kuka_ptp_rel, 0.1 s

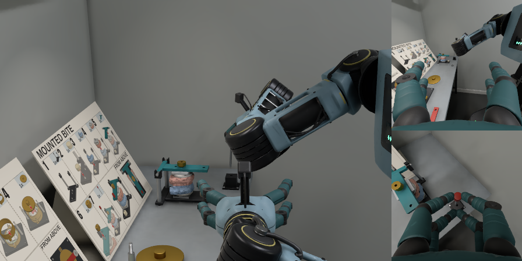R joints 64 -1 101 128 -25 -79 25, 215 -649 136, 29 -60 -74, -90 -43 0, 9, tips 18 -11 130, 19 15 131, -19 5 130, -19 -6 130. L joints 38 23 -22 86 -60 92 -156, 450 42 298, -34 -94 -7, -94 34 0, 112, tips 19 66 131, 19 -66 131, -19 -66 131, -19 66 131. Torso joints 749. Base. Camera 754 843 679, -26 -92 -30, -96 28 -3

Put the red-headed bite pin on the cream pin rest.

R: PTP_REL {A1 0.51, A2 -0.14, A3 -2.94, A4 0.70, A5 -1.20, A6 -4.43, A7 -2.31}
R: GRIP(0.0)
